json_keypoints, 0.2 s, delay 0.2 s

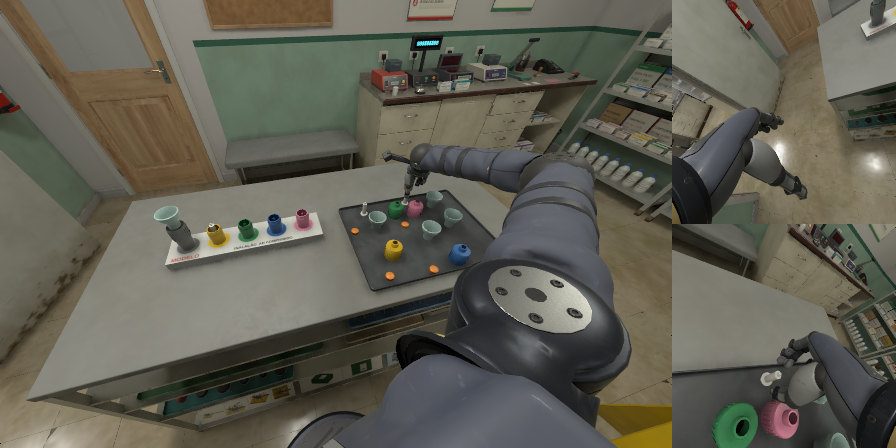R 475 -712 66, 0 0 -100, 50 -87 0, 32, tips 15 22 124, 23 70 125, 7 70 125, -10 40 66, -22 39 60. L 349 505 295, 0 0 -100, -100 0 0, 96, tips 15 12 123, 21 -106 124, 4 -106 125, -13 -107 122, -28 -104 102. Base. Head -41 45. Camera 112 -53 591, 54 -46 -70, -65 -76 0
{"right": {"points": [475.0, -711.7, 185.8, 462.4, -689.2, 65.7, 488.4, -734.5, 65.9], "thumb": [15.4, 22.4, 124.0], "index": [23.5, 69.9, 125.5], "middle": [6.7, 69.6, 125.1], "ring": [-10.3, 40.1, 66.0], "little": [-21.5, 38.6, 59.7]}, "left": {"points": [349.0, 505.5, 415.0, 291.0, 505.5, 295.1, 407.0, 505.4, 295.0], "thumb": [15.0, 12.0, 123.1], "index": [21.1, -105.7, 124.2], "middle": [4.0, -106.2, 125.3], "ring": [-12.6, -106.9, 121.5], "little": [-28.2, -104.4, 102.2]}, "base": [0.0, 0.0, 0.000], "head": [-0.708, 0.781]}

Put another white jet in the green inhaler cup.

{"right": {"points": [474.3, -711.7, 170.4, 464.4, -693.9, 50.3, 485.0, -729.9, 50.5], "thumb": [15.4, 26.9, 124.0], "index": [23.5, 61.9, 125.5], "middle": [6.7, 61.7, 125.1], "ring": [-10.4, 40.2, 65.9], "little": [-21.3, 38.6, 59.9]}, "left": {"points": [349.1, 505.6, 414.9, 291.0, 505.6, 295.0, 407.0, 505.5, 294.9]}, "base": [0.1, 0.0, 0.000]}
